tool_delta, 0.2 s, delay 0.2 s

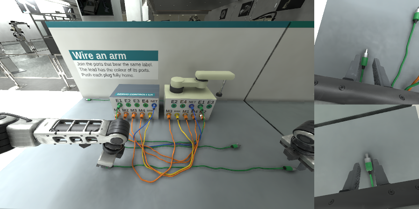R 565 442 204, 45 89 0, 1 -1 -100, 29. L -210 441 212, -45 89 1, 3 0 100, 28. Base. Head 3 36. Camera 498, 0 59 81, 100 0 0

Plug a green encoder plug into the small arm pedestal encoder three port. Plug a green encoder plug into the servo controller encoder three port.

R490501519499500502500 L491499519501500498500 B500500500
